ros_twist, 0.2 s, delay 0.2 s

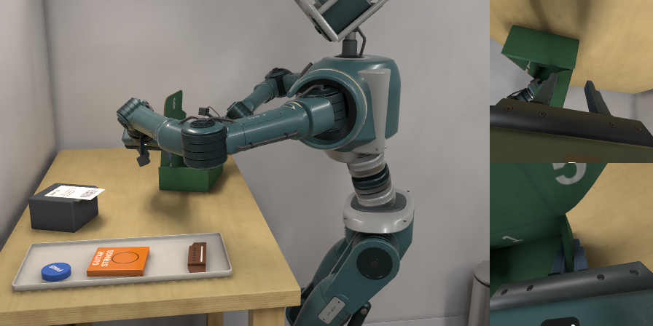R 496 -86 29, 68 11 -72, 14 -99 -1, 9. L 502 144 106, 8 -73 -68, 99 11 0, 51. Base. Camera -158 1500 512, 28 -92 -27, -96 -29 0

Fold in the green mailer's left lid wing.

right_twist: {linear: {x: 0.000, y: 0.000, z: 0.000}, angular: {x: 0.00, y: 0.00, z: 0.00}}
right_gripper: {position: 0.007}
left_twist: {linear: {x: 0.042, y: -0.076, z: 0.028}, angular: {x: 0.00, y: -0.01, z: 0.02}}
left_gripper: {position: 0.008}
cmd_vel: {linear: {x: 0.000, y: 0.000}, angular: {z: 0.00}}
